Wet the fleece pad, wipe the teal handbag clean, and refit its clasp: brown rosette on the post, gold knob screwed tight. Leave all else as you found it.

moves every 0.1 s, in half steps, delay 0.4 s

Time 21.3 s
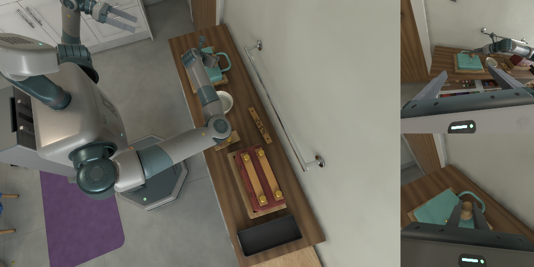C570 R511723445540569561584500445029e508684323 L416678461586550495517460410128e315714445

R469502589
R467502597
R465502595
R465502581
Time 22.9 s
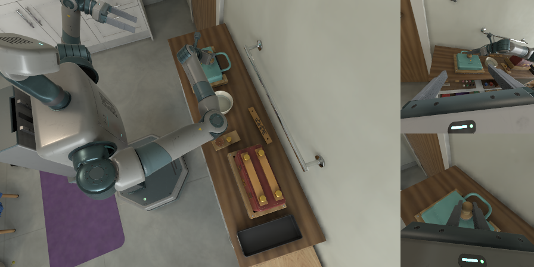C570 R506723450539569561584500445029e505684329 L416678460586550495517460410128e315714445

R526452427
R515468454
hold
R502492490
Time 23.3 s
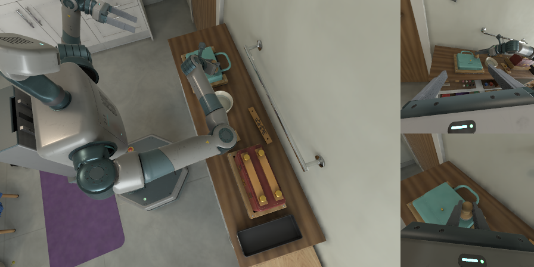C570 R511721434540569560584500445029e513683314 L416678461586550495517460410128e315714445

hold
hold
hold
R507490474500498500500
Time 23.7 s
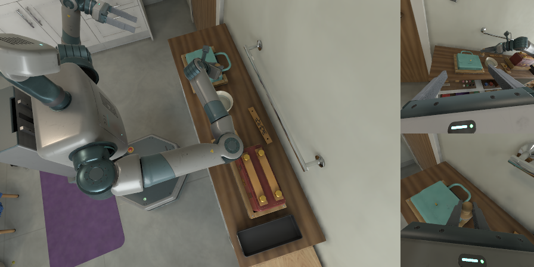C570 R515715425539570560584500445029e517680306 L416678461586550495518460410128e315714445

R514484448500496500500
R525472413500494500500
R532466387500492500500e532476381
R536462371500490500500e530468363
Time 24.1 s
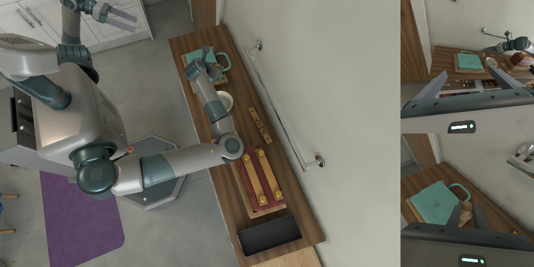C570 R515715425539570560584500445029e517680305 L416678461586550495518460410128e315714445

R538460367500490500500e525464353
R538460365500490500500e517462348
R538460365500490500500
R538460365500490500500
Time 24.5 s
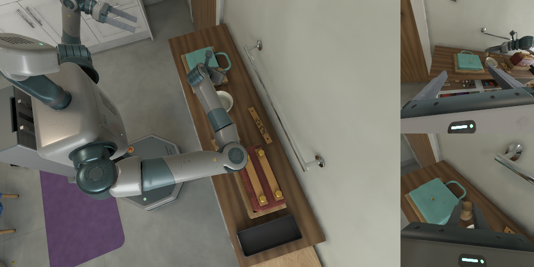C570 R519711412538569561585500448029e522677288 L416678461586550495517460410128e315714445

R538460365500490500500
R538460365500490500500e477460347
R538460367500490500500e469454349
R538460367500490502500e459454351
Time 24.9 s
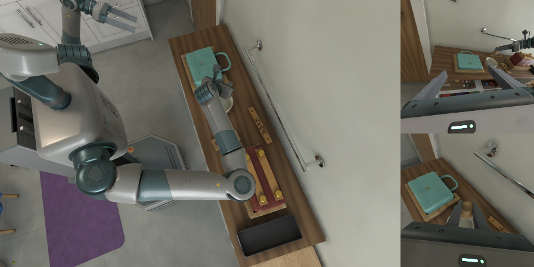C570 R525705390534569563588500453029e523671263 L416678461586550495517460410128e315714445

R538460367500490500500e450454356
R540460365500490500500
R542462365500490500500
R544464367500490500500
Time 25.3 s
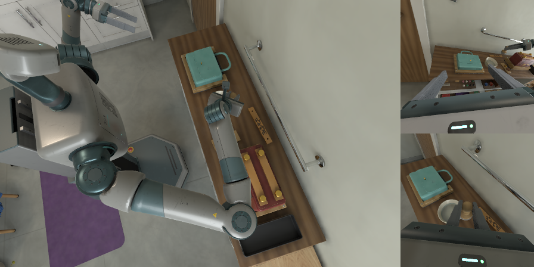C570 R531699369531569565591500458029e519664238 L416678461586550495517460410128e315714445

R546466367500490500500
R550468368500490500500
R552470370500488500500
R554472370500488500500
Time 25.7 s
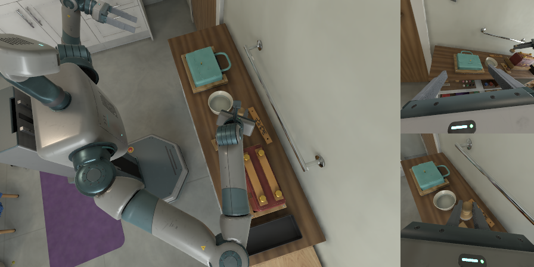C570 R537693350527569567593500462029e511659221 L416678460586550495517460410128e315714445

R556474372500488500500e444478440
R558474372500488500500
R562476372498488500500
R564478374500488500500
